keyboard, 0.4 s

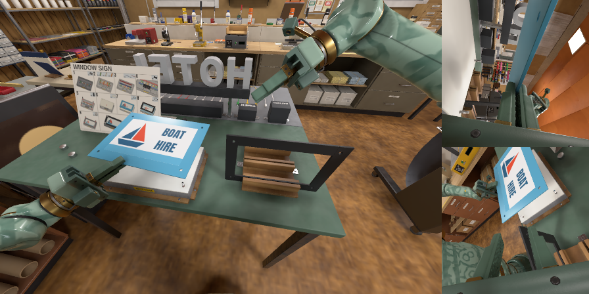R 86 152 327, -79 60 -14, 26 53 80, 36. L -270 306 256, 67 -12 73, -4 -99 -12, 3. Base. Head 0 44. Camera 449, 0 70 72, 100 0 0

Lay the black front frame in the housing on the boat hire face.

R> d80 f33 s45 i22 q7 l8 L> a17 f53 s2 k7 q5 j2 x3
